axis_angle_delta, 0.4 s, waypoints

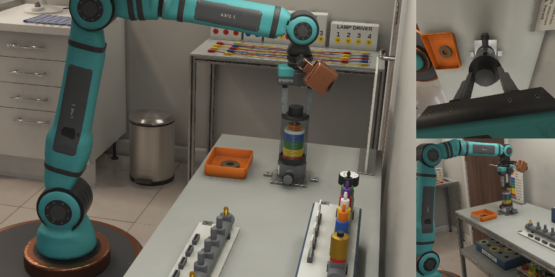R 687 202 203, 0 0 -100, 94 35 0, 52. Camera 1161 -1556 767, -36 87 -34, 92 39 2

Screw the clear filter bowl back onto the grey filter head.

position: 0.0 0.0 0.0; rotation: 0.00 -0.01 1.00 52.8
